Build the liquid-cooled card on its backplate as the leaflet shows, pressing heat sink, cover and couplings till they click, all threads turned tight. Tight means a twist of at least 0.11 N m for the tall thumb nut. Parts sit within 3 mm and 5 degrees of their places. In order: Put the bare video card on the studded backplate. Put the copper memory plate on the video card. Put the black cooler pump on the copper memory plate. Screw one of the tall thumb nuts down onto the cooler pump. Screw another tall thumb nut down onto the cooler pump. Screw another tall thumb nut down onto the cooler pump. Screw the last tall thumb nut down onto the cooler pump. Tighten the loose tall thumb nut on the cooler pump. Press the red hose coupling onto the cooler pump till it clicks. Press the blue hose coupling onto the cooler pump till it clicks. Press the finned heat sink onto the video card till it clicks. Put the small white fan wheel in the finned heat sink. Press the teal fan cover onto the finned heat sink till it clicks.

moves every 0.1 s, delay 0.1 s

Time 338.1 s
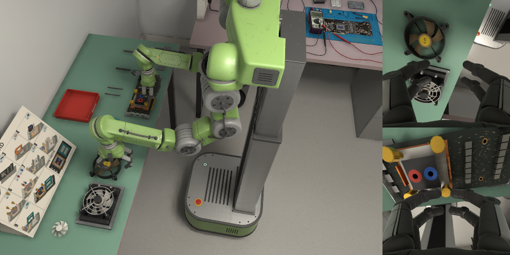C556 R450816517507600498530500595015t519485632i518515632m482512631r482488631e522758515 L422798409500600500600500506061t518538641i518462640m482461640r482539640e494763415

R500501499500510500500i500500499r500505500
R499500498500519500500m500495500r500505500
R499499497500529501500t500502499i500498499m500499499r500501499
R497499495500542501500t500504499i500494498m500496497r500504497
R495499494499552500500
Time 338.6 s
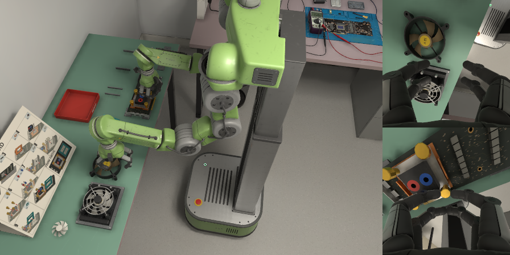C556 R449816517506600496557500582016t519484630i518515630m482507631r482493631e522760515 L422798409500600500600500506061t518538641i518462640m482461640r482539640e494763415

R494500495499557500500t500505498i500494497m500495497r500505497
R493500497500558500500t500505498i500492497m500494497r500505497
R492500499500558500500t500506498i500491496r500506497
R492500501500557500500t499506497i500490495m500493496r500507496
R492500503500557500500t499506497i500489495m500492496r500508496
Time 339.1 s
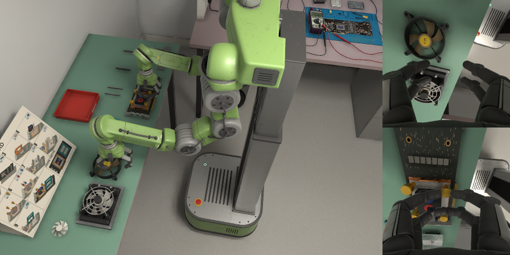C556 R444816515499600493598500481014t519485631i518515631m482506629r482494630e522765515 L422798409500600500600500506061t518538641i518462640m482461640r482539640e494763415

R493501504500558500500
R494500506500558501500t500507496i500488494m500491495r500509495
R495500507500558500500
R496500508500558500500
R498500509501557500500
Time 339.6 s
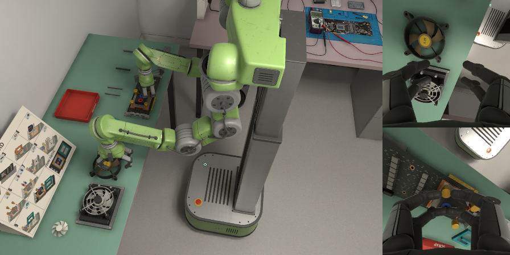C556 R441816518494600498528500404014t518485631i518515631m482506630r482494630e521769515 L422798409500600500600500506061t518538641i518462640m482461640r482539640e494763415

R500500510501557500500
R502500510500558501500
R504500509500558501500
R506500508501557500500
R507500507501557500500
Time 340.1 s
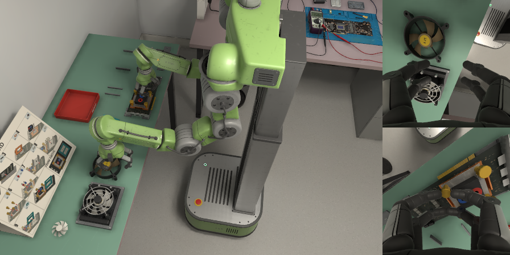C556 R442816522495600505428500431014t518485631i518515631m482506630r482494630e520771515 L422798409500600500600500506061t518538641i518462640m482461640r482539640e494763415

R508500506500558500500
R509500504500558500500
R510500502500558500500
R510500500500558500500
R509500498500555500500
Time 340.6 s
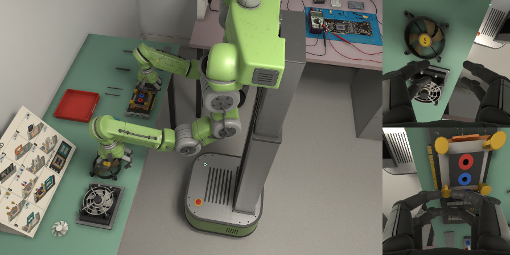C556 R446816523502600507403500522014t518485631i518515631m482506630r482494630e520773515 L422798409500600500600500506061t518538641i518462640m482461640r482539640e494763415

R507500498501541500500
R505500499500525499500
R504500500500512499500
hold
R502500501500500500500
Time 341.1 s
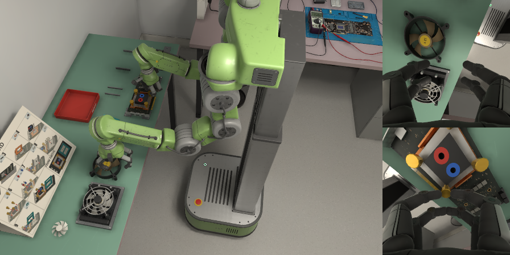C556 R448816522506600505437500578014t518485631i518515631m482506630r482494630e519774515 L422798409500600500600500506061t518538641i518462640m482461640r482539640e494763415

Ri499488494
Rt500506497i499490495m500493496r500507496
R502500501500498500500t500502499i500497499m500498499r500502499
R502501502500492500500t500499500i500501500m500501500r500499500
R499501504500473500500t500498500
R496501505500454500500t500497500i500503500m500502500r500498500
R494500504500445500500t500497500i500503500m500502500r500498500
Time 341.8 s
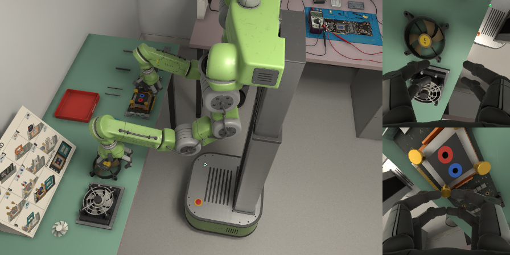C556 R448816523505600505424500565015t518484631i518515631m482507630r482493630e519774515 L422798409500600500600500506061t518538641i518462640m482461640r482539640e494763415

R493499502500444500500t500496500i500505500m500506500r500494500
R492499500500444500500t500499500i500503500m500509500r500491500
R492499499500444500500t500501500i500501500
R493499497500444500500i500498500
R494500495500444500500m500503501
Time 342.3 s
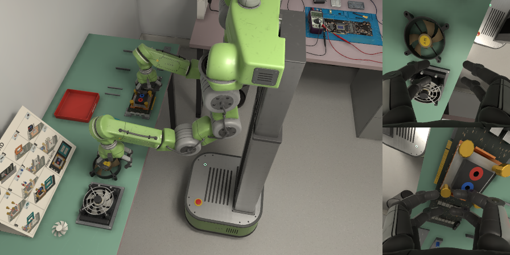C556 R444816524498600507406501465023t518481631i518520631m482515630r482485630e519772515 L422798409500600500600500506061t518538641i518462640m482461640r482539640e494763415

R495500494500445500500
R497499493500445500500
R498499492500444500500
R500499492500444500500
R502500492499444500500
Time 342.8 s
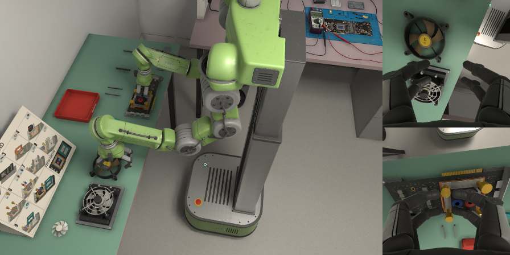C556 R440816520494600502485501401020t518482631i518518631m482517631r482483630e520771515 L422798409500600500600500506061t518538641i518462640m482461640r482539640e494763415

R504500492499444500500
R505499493500444501500
R507499494500444501500
R508499495500444500500
R509499497500444500500
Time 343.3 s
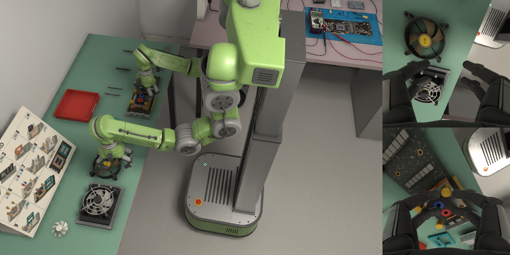C556 R442816515495600495579501439020t518482631i518518631m482517631r482483630e521769515 L422798409500600500600500506061t518538641i518462640m482461640r482539640e494763415

R509500499500444500500
R509500500500444500500
R509500502500445500500
R509499504500444500500
R508499505500444500500
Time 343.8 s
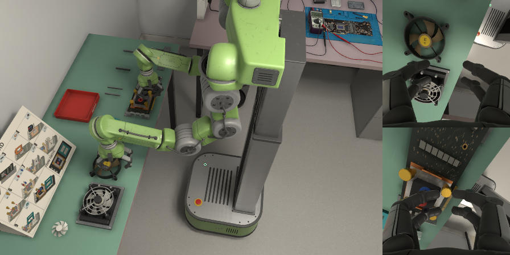C556 R447816515502600493592500540020t518482631i518518631m482518631r482483630e522765515 L422798409500600500600500506061t518538641i518462640m482461640r482539640e494763415

R506500506500446500500
R504500505500460500500
R502499504500476500500
R501499502500488500500
hold
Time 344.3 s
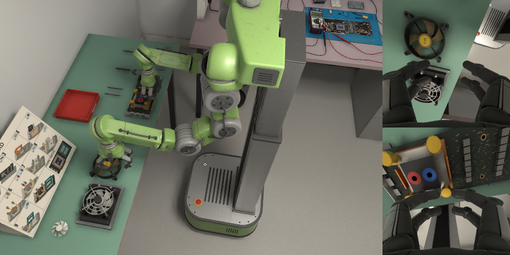C556 R450816518507600497533500594020t518482631i518518631m482518631r482483630e522761515 L422798409500600500600500506061t518538641i518462640m482461640r482539640e494763415

hold
Rt500503500i500497500m500497500r500502501
R501500501500501500500t500505500i500495500m500495500r500504501
Rt500505500i500495500m500495500r500505500
R501499501500502500500t500499500i500499500m500495500r500505500
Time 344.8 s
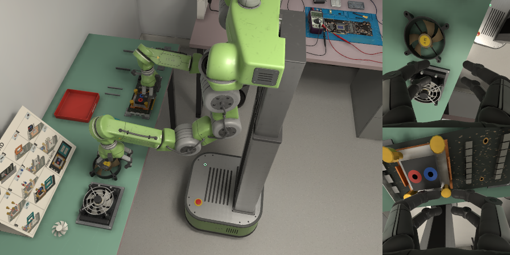C556 R450816518507600498530500595016t518484631i518516631m482515631r482484631e522760515 L422798409500600500600500506061t518538641i518462640m482461640r482539640e494763415

R501500500500505500500i500500499m500495499r500506499
R500501500500510500500m500495500r500505500
R499500498500519500500m500495500r500505500
R498499496500529500500m500495500r500505500
R497499495500542500500t500502499i500498499m500499499r500501499
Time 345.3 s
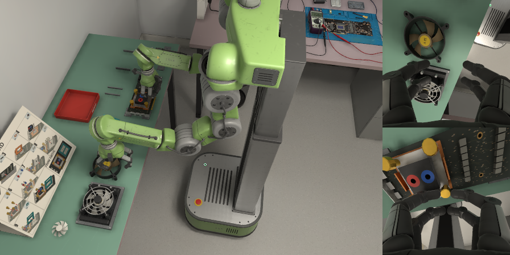C556 R449816517507600496546500589017t518483631i518516630m482508631r482492631e522761515 L422798409500600500600500506061t518538641i518462640m482461640r482539640e494763415

R495500495500552500500t500506498i500493498m500495497r500505497
R493500496500557501500
R493499497500557501500
R492500499500557500500i500493497
R492500500500558500500i500492496m500495497r500505497
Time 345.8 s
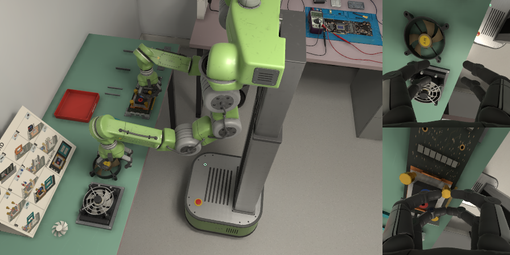C556 R446816515500600493599501514014t518485631i518515631m482506630r482494630e522766515 L422798409500600500600500506061t518538641i518462640m482461640r482539640e494763415

R492500502500558500500t500504498i500491496
R492500504500557500500t500505497i500490495m500494496r500506496
R493500506500557500500
R495500507500558501500t500506497i500488494m500492496r500508496
R496500508500558501500
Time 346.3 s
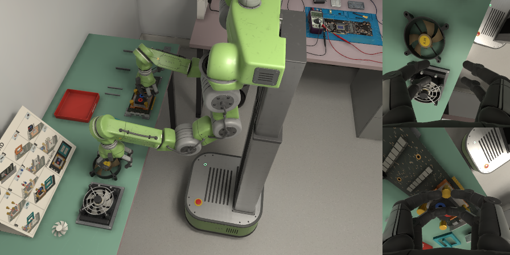C556 R442816517495600496566500425014t518486631i518516631m482506629r482494629e520770515 L422798409500600500600500506061t518538641i518462640m482461640r482539640e494763415

R498500509500558500500
R500500510500558500500m500491495r500509495
R502500509501557500500
R503500509501558500500
R505500509500558500500
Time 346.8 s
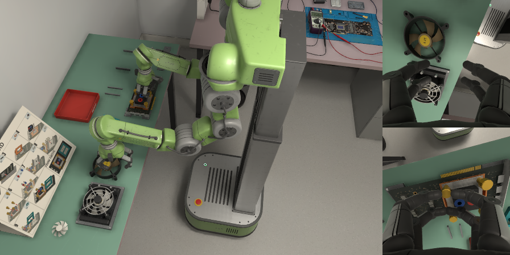C556 R441816521494600503453500412014t518486631i518515631m482506630r482494630e520772515 L422798409500600500600500506061t518538641i518462640m482461640r482539640e494763415

R506500508501557501500
R508500506501557500500
R509500504500558500500
R509500503500558500500
R510500501501558500500
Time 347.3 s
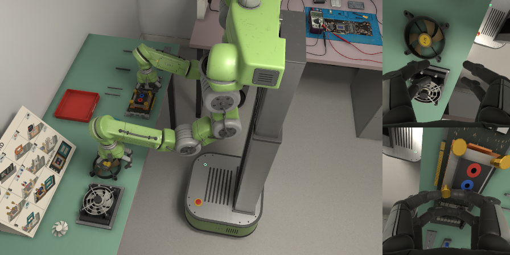C556 R445816523500600507400500501014t518485631i518515631m482506630r482494630e519774515 L422798409500600500600500506061t518538641i518462640m482461640r482539640e494763415

R509500499501555500500
R507500499500541500500
R505500500500525500500
R503500501500512500500
R503500501500504500500
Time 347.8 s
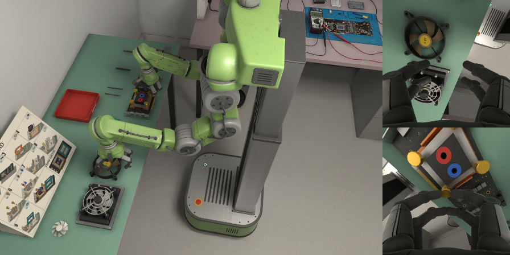C556 R448816522505600504435500576014t518485631i518515631m482506630r482494630e519775515 L422798409500600500600500506061t518538641i518462640m482461640r482539640e494763415

hold
hold
R501499501500500500500
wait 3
R501499500500500500500
hold
hold
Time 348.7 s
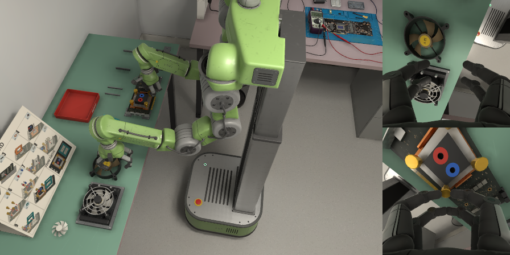C556 R448816522506600504438500579014t518485631i518515631m482506630r482494630e519775515 L422798409500600500600500506061t518538641i518462640m482461640r482539640e494763415

Rt501507496i500488493m500492495r500508495
Rt500505497i500491495m500495496r500505496
R502500501500497500500t500501499i500497499m500499499r500501499
R501501503500490500500t500499500i500501500m500502500r500498500
R499501505500471500500t500498500i500502500m500503500r500497500
R497501505500453500500t500498500i500503500m500503500r500497500
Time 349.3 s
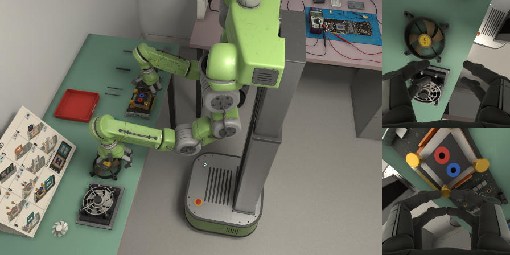C556 R448816522506600504435500576014t518485631i518515631m482506630r482494630e519775515 L422798409500600500600500506061t518538641i518462640m482461640r482539640e494763415

R494501504500446500500t500497500i500504500m500503500r500497500
R492500502500444500500t500496500i500506500m500507501r500493501
R492499501500444500500t500499500i500504500m500509501r500491501
R493499499500445500500t500501500i500501500
R494499496500444500500i500497500m500504500r500496500
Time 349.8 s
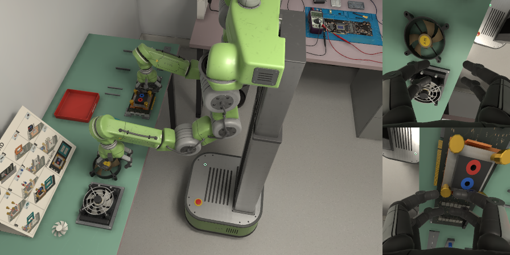C556 R444816524500600507401501485024t518480631i518521631m482514630r482486630e519774515 L422798409500600500600500506061t518538641i518462640m482461640r482539640e494763415

R494499495500444501500m500501500r500499500
R495499494500445501500
R497500493500445500500
R498500492500444500500
R500499492500444500500
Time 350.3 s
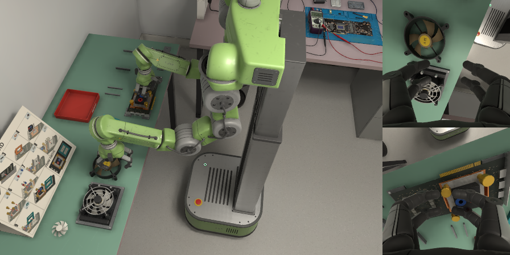C556 R441816522494600504455501410020t518482631i518518631m482518631r482482631e519772515 L422798409500600500600500506061t518538641i518462640m482461640r482539640e494763415

R502499492500445500500
R504499492500445500500
R505500493500444500500
R507500494500444500500
R508499496500444500500
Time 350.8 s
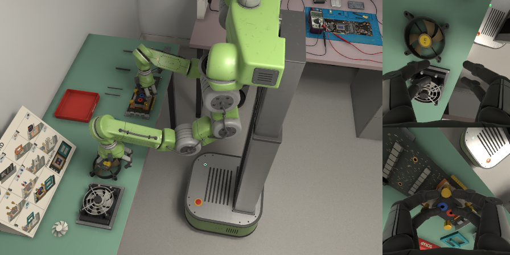C556 R441816516495600496565500424020t518482631i518518631m482518631r482482631e520770515 L422798409500600500600500506061t518538641i518462640m482461640r482539640e494763415

R509499497500444500500
R509499498499444500500
R509500500499444500500
R509500503500444500500
R509499504500445500500
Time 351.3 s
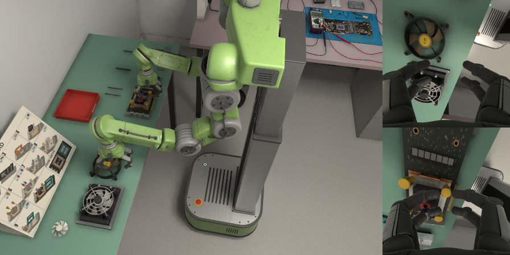C556 R446816515501600493598500520020t518482631i518518631m482518631r482482631e521767515 L422798409500600500600500506061t518538641i518462640m482461640r482539640e494763415

R508499505500444500500
R506500506500447500500
R504500505500461500500
R502499503500477500500
R501499502500490500500
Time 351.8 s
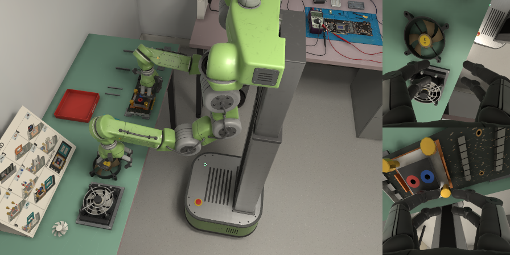C556 R449816518507600497540500592020t518482631i518518631m482518631r482482631e522762515 L422798409500600500600500506061t518538641i518462640m482461640r482539640e494763415

hold
hold
Rt500501500i500499500
Rt500505500i500495500m500495500r500505500
hold
R501500500500501500500t500500499i500495500m500495500r500505500
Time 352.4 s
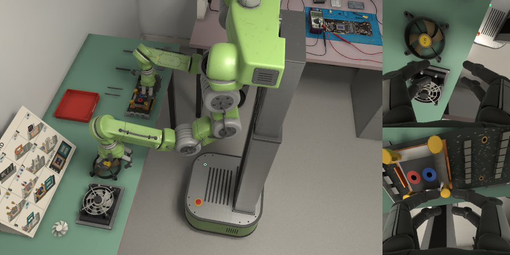C556 R449816518507600498532500595018t518483631i518517631m482517631r482483631e522762515 L422798409500600500600500506061t518538641i518462640m482461640r482539640e494763415

R501500501500502500500i500500499m500495500r500505500
R501500500500505500500t500499499i500500499m500495500r500505500
R500500499500509500500m500495500r500505500
R499500498500519501500m500495500r500505500
R499500496500529501500m500495500r500505500
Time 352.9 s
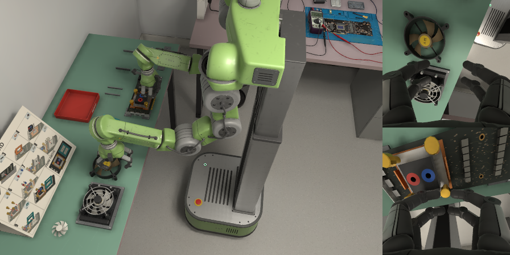C556 R449816518507600497539500592017t518483631i518515631m482509631r482491631e522762515 L422798409500600500600500506061t518538641i518462640m482461640r482539640e494763415

R497499495500542500500t500504499i500496499m500497498r500503498
R495499495500552500500t500505498i500494498m500496497r500503497
R493500496500557500500t500506498i500493497m500495496r500505496
R493501497500558500500
R492501499500557500500m500496498
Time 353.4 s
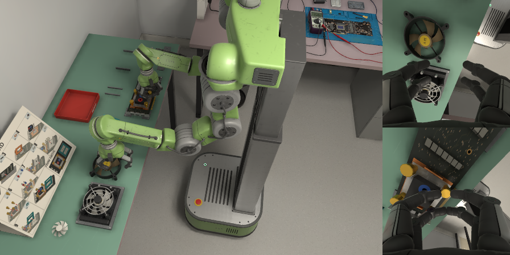C556 R446816515502600494594500533014t518485630i518515630m482506630r482494630e521766515 L422798409500600500600500506061t518538641i518462640m482461640r482539640e494763415

R492501501500557500500i500492497m500495498
R492501503500558500500m500495497
R493501505500558501500i500490496m500494497r500506497
R494501507500558501500
R495501508500557500500t500505497i500489495m500494496r500507496
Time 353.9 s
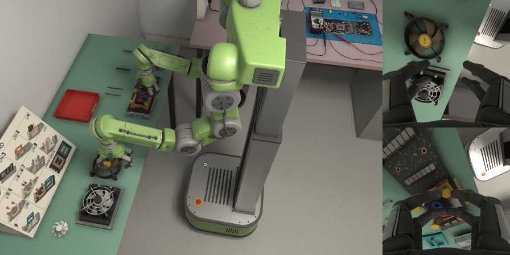C556 R442816516495600496572501431014t518485630i518515631m482506630r482494630e520770515 L422798409500600500600500506061t518538641i518462640m482461640r482539640e494763415

R497501509500557500500
R498500510500558501500t500506497i500488494m500492495r500508495
R500500510500558501500
R502501510500558500500
R504501509500557500500
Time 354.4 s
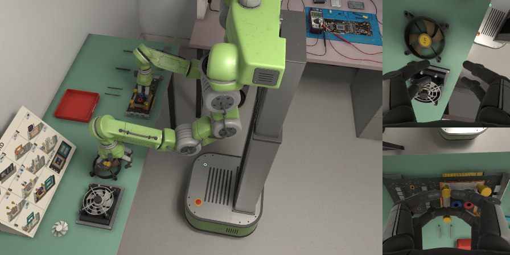C556 R441816521493600502471500404014t518485630i518515631m482506630r482494630e520773515 L422798409500600500600500506061t518538641i518462640m482461640r482539640e493763415

R506500508501557500500
R507500507501558500500
R508500506501558500500t500507497i500487494m500491495r500509495
R509501504500558500500
R510501502500558500500
